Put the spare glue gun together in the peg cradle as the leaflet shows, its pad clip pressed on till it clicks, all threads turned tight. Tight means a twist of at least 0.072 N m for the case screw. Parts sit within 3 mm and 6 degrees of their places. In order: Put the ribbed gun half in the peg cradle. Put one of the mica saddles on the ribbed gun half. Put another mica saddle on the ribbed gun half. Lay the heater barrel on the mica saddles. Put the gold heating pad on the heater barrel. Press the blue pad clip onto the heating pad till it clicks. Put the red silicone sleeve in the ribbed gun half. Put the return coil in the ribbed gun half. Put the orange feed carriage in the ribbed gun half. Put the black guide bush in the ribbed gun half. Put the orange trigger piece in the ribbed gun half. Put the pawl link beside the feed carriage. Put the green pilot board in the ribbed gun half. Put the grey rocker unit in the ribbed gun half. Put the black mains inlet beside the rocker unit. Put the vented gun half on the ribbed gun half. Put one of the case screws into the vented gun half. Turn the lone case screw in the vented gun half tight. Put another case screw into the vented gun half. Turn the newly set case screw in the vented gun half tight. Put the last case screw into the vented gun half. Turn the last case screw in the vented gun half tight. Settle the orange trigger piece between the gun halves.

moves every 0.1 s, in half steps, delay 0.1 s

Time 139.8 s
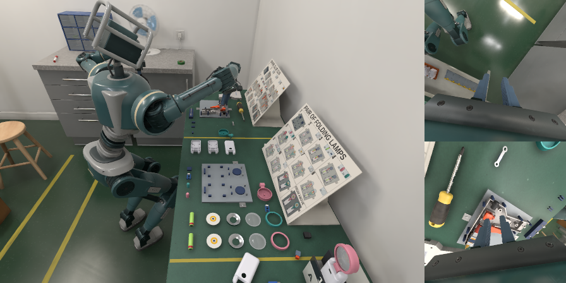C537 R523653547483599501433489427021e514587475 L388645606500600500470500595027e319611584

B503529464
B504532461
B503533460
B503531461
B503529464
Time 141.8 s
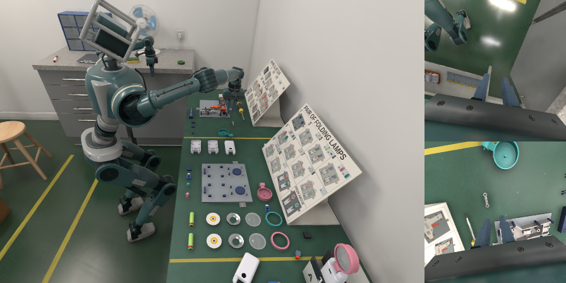C537 R533654527497600501400497496021e496585463 L403645627500600500492500600027e331611623

R514526483498520496500
R505520494
hold
hold
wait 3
R500500503
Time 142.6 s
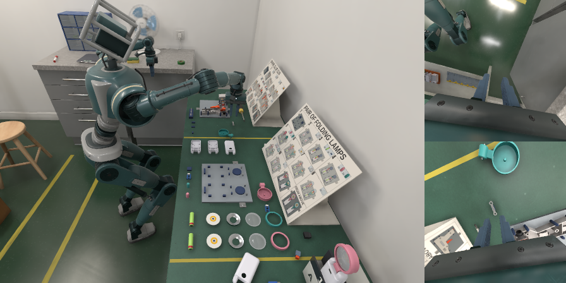C537 R536658523500600500400500510021e497585461 L403645627500600500492500600027e331611623

hold
hold
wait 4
R500504500
R502510501
R502526501e505518497
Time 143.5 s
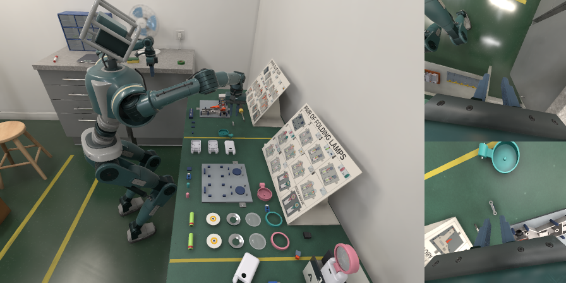C537 R536658524500600500400500510021e497585462 L403645627500600500492500600027e331611623

R500540500e511530496
R500546500e510530498
R500544500
R500530500
R500516500
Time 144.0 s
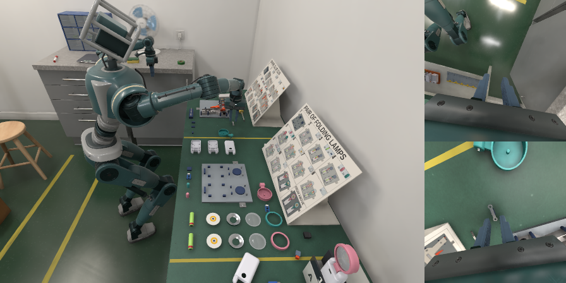C537 R537668524500600500400500510021e499592462 L403645627500600500492500600027e331611623

hold
hold
R500500500500498497493
hold
R500500500500500500494
